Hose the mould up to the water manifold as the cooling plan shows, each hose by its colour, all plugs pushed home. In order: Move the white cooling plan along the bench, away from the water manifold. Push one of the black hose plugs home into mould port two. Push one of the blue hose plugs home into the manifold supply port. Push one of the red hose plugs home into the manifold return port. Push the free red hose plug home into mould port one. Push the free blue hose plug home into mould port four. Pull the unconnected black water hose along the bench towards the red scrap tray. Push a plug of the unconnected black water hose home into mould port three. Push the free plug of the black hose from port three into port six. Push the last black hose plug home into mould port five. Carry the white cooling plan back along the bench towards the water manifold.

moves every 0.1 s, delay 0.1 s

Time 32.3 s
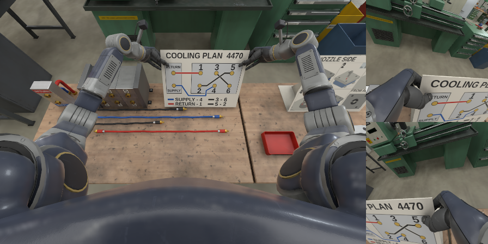C566 R572625383425565487516537592000t515539624i518551624m505552624r487551622l473551610e604590286 L481625383575564487515464408000t515460624i521447625m505447624r487447621l473449610e415601294 E500566

L499500498
R499499499 L499499499
hold
hold
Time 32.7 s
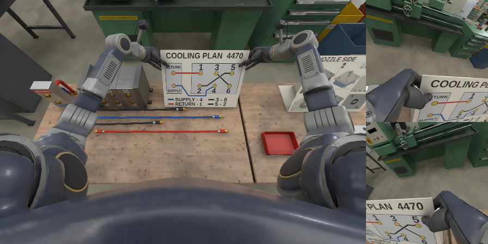C566 R572625382425565487516537592000t515539624i518551624m505552624r487551622l473551610e604590286 L481625383575565487515464408000t515459624i521447625m505447624r487447621l473449610e415601294 E500566

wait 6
R499499499500500500500t499518493i502490496m500494497r501496498 Lt502483493i499511495m500504498r501504498
Rt500504499i501498499m500499499r500499500 Lt501496499i500503499m500501500r500501500
Rt500499500i499501500m500501500r500501500l500501500 Lt500501500i500499500m500499500r500499500l500499500
Rt500498500i499502500m500502500r500502500l500503500 Lt500502500i500498500m500498500r500498500l500497500
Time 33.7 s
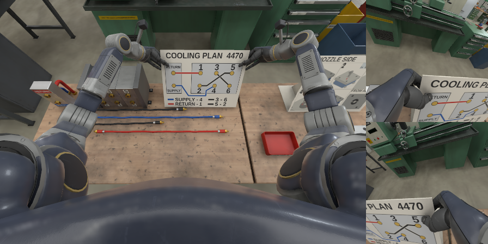C566 R572625382425565487516537592000t515538624i519552625m505552624r487552622l473551610e604590286 L481625383575565487515464408000t515460624i521447625m505446625r487447622l473449610e415601294 E500566

Rt500497500i499503500m500503500r500503499l500504500 Lt500503500i500497500m500497500r500497499l500496500
Rt500495500i499506500m500506500r500505499l499507500 Lt500505500i500494500m500495500r500494500l500493500
Rt500490500i500512500m500512500r500514500l500512500 Lt500511500i500488500m500489500r500489500l500485500
Ri501511501m500510501r501510500 Li500490500r501490500
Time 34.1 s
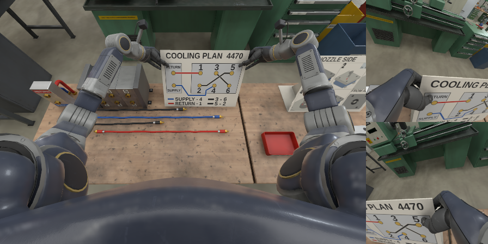C566 R572625382425565487516537592007t515535624i517556625m505556624r487556622l473555610e604590286 L481625383575565487515464408006t515464624i521443625m505443625r487442621l473444610e415601293 E500566

Rm500507501r500508500l500508500 Ll500491499
Ri503503500l500506500
hold
hold
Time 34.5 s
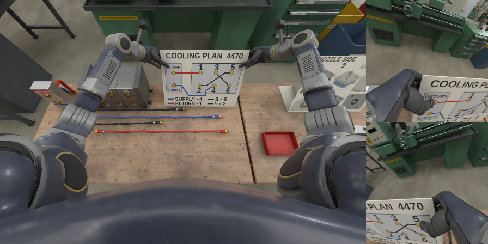C566 R572625382425565487516537592025t515527624i518567626m505567625r487567622l473566610e604590286 L481625383575565487515464408025t515473624i521433625m505433625r488432621l473431609e415601294 E500566

Rm499500500
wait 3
R501499499 L498499499
R505497501 L494498501
R510493503 L488495503499500501500
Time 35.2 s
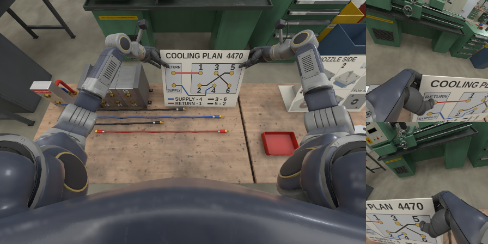C566 R572625382425565487516537592026t515526624i521567625m504567625r487568622l473569610e604590286 L480625383575565487515464408025t515473624i521433625m505433625r488432621l473430609e415601294 E500566

R515487504 L483489504
R519481504 L479482504
R521473502 L477473503
R521467499 L478467500
